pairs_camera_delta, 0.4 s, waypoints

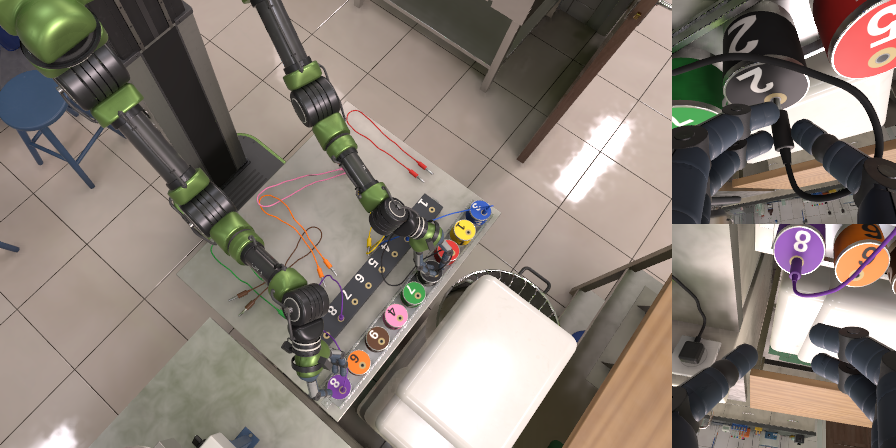R -7 357 1091, 38 62 68, 44 -77 46, 36, tips 0 -27 146, 12 26 147, -12 26 146. L 273 118 1304, 36 73 58, 92 -39 -7, 10, tips 0 14 145, 12 -12 146, -12 -14 146. Base. Camera 1369, 1 -33 -94

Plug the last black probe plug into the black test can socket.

R: position x=+0 y=+0 z=+0 rotation rx=-0.1 ry=+0.0 rz=+0.0 thumb thumb_x=+0 thumb_y=+0 thumb_z=+0 index index_x=+0 index_y=+0 index_z=+0 middle middle_x=+0 middle_y=+0 middle_z=+0 | L: position x=+3 y=-3 z=-16 rotation rx=+4.8 ry=+1.0 rz=+11.7 grip=+6 thumb thumb_x=+0 thumb_y=+4 thumb_z=+1 index index_x=+0 index_y=-3 index_z=+1 middle middle_x=+0 middle_y=-1 middle_z=+0 | base forward=+0 left=+0 turn_left=+0.0
